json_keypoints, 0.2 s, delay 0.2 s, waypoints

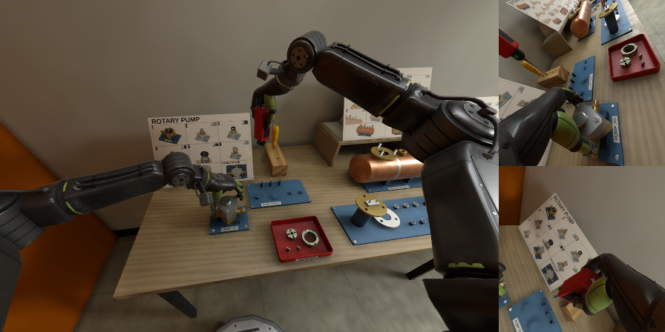R 602 -124 318, 2 2 -100, 87 49 3, 36, tips 15 21 124, 21 72 126, 4 72 125, -13 65 122, -28 86 110. L 459 14 100, -1 -1 -100, -48 88 0, 87, tips 15 4 125, 24 -98 126, 6 -97 126, -10 -41 66, -22 -40 59. Base. Head -8 40. Camera 108 -12 555, 75 -10 -65, -14 -99 0
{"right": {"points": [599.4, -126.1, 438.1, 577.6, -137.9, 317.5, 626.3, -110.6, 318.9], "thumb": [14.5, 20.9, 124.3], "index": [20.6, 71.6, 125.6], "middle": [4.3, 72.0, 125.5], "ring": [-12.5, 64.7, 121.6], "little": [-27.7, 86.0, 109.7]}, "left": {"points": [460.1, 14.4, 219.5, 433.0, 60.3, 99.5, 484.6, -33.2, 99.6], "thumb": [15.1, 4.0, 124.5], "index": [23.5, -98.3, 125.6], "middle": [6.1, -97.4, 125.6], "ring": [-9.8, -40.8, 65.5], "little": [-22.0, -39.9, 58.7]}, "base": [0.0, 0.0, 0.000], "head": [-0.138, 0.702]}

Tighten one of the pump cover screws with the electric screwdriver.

{"right": {"points": [599.5, -126.2, 439.7, 584.1, -134.5, 319.2, 620.1, -114.3, 320.3], "thumb": [17.9, 54.3, 112.7], "index": [20.4, 51.1, 119.5], "middle": [4.4, 59.5, 121.3], "ring": [-12.6, 64.6, 121.6]}, "left": {"points": [468.6, 40.8, 255.7, 441.8, 81.7, 132.7, 503.6, -11.1, 139.2], "thumb": [15.2, 6.6, 124.5], "index": [23.4, -100.0, 125.6], "middle": [6.0, -100.4, 125.5], "ring": [-9.9, -41.0, 65.5], "little": [-21.0, -38.8, 59.7]}, "base": [0.4, 0.1, 0.000]}
